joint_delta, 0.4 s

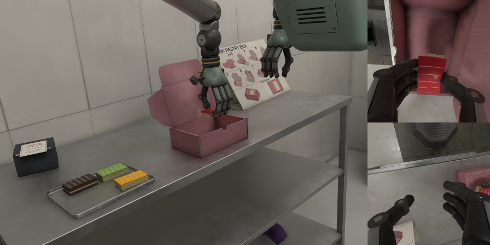R joints 108 65 -113 127 -71 6 63, 416 -266 997, 1 18 -98, 4 98 18, 53, tips 0 -36 145, 23 35 147, 0 35 146, -23 34 147. L joints 94 4 -112 87 -69 5 -6, 498 -23 910, 0 1 -100, 100 1 0, 36, tips 0 27 144, 23 -25 147, 0 -26 147, -23 -27 146. Torso joints 793. Base. Camera -317 743 1214, 76 -59 -29, -63 -77 -10

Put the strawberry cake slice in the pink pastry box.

R500500500500500500500501t500500500i500501500m500500500r500500500 L496488499488502500496499t500499500i500500500m500500500r500500500 B500500500
